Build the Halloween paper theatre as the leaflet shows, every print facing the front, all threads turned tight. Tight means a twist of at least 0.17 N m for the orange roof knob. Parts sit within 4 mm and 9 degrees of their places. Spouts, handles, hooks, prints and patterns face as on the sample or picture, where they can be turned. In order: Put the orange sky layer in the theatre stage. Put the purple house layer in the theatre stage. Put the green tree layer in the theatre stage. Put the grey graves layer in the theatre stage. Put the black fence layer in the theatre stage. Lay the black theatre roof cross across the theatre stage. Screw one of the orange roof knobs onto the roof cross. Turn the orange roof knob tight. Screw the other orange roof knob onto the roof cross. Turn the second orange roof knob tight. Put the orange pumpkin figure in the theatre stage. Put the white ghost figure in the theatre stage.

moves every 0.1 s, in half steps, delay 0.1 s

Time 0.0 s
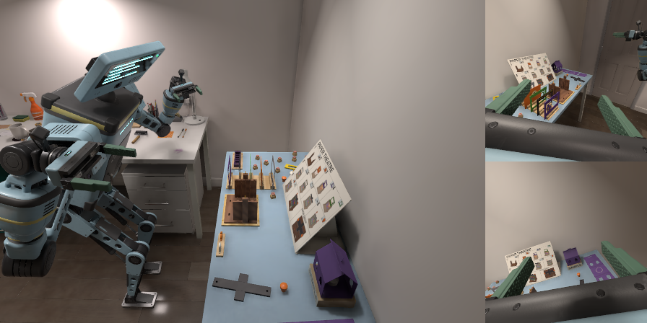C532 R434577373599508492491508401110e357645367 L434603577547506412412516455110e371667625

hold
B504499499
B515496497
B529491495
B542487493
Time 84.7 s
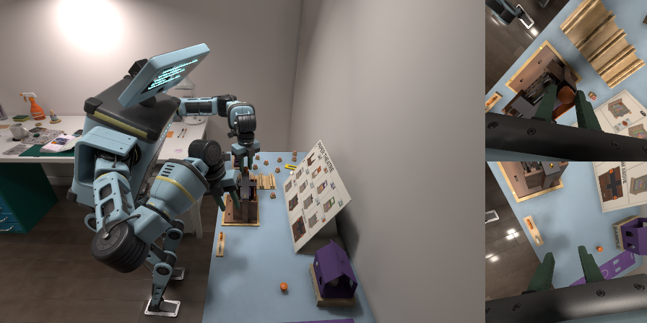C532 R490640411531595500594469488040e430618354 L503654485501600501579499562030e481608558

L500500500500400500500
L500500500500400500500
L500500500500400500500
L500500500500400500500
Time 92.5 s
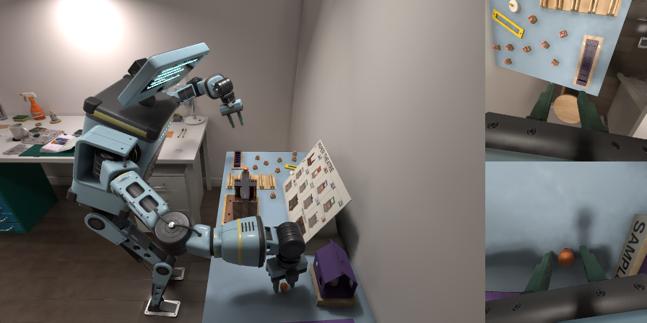C532 R532689375500600502595499532044e455631375 L495641570531595500405531507038e433607631

R500500500500500500476
hold
hold
hold
hold
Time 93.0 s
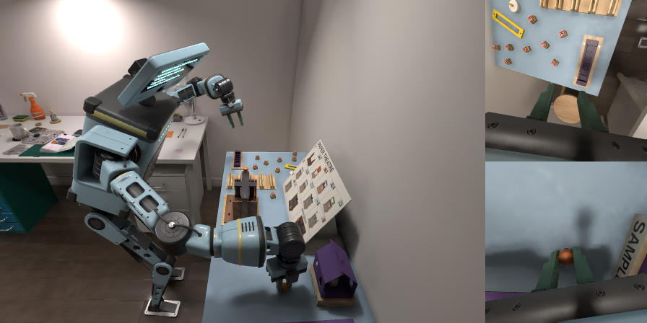C532 R532689375500600502595499532023e455631375 L495641570531595500405531507038e433607631

hold
R498484501
R497464508
R489446526500488500500
R482440546500474500500
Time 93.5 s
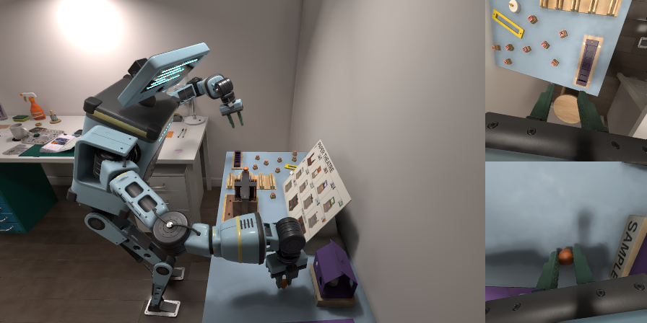C532 R531684376501600502594499533023e454630374 L495641570531595500405531507038e433607631

R475448562500460500500
R472460571500446500500
R468464573501440502500
R469464574501438502500
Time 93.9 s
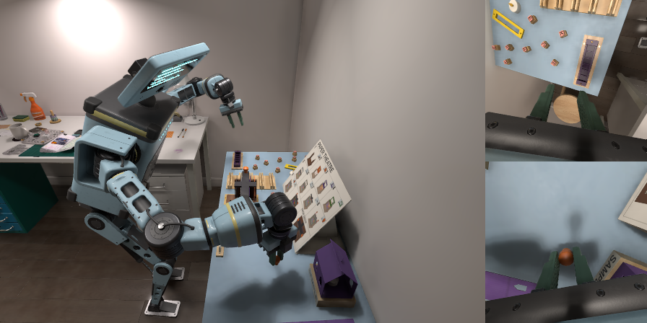C532 R525673390501600501577499563023e451627370 L495641570531595500405531507038e433607631

R471466574501438502500
R471466574501438502500
R469464574501440502500
R469464574500440500500
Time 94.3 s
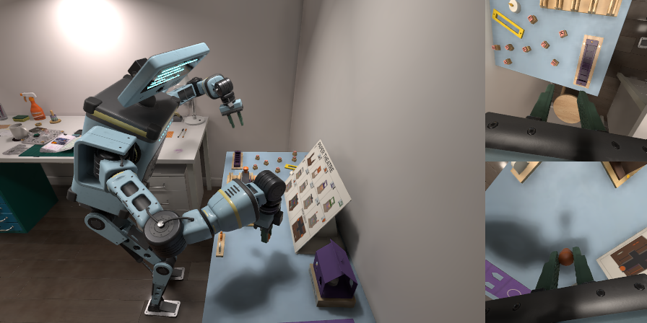C532 R518665406500600501540499592023e451625369 L495641570531595500405531507038e433607631

R471464574500438500500e514480508
R470466572501438502500e519466510
R468464573501438502500e520460512
R469464574502440499500e518464514
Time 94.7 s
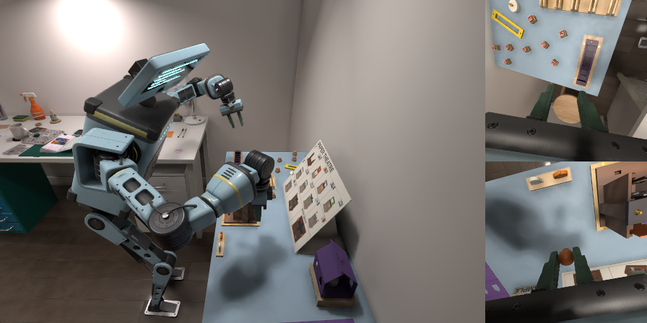C532 R511657422500600500493500600023e454621371 L495641570531595500405531507038e433607631

R469464574502440499500e523462521
R471466574501442502500e525466527 Le498494501
R471470569501456502500e528472532
R475480562500474500500e521470526
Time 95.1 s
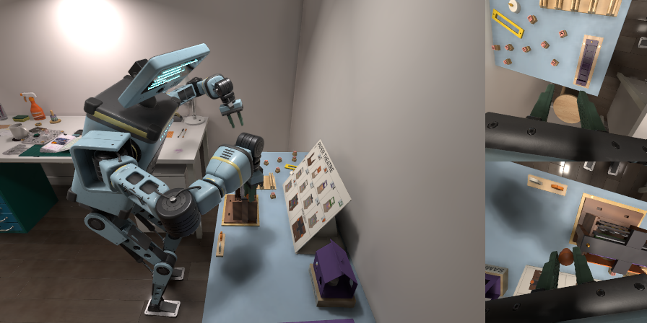C532 R504649438500600501451499587023e459613376 L495640570531595500405531507038e433607631

R483502539500488500500e513482516
R492518518
R498518505
hold
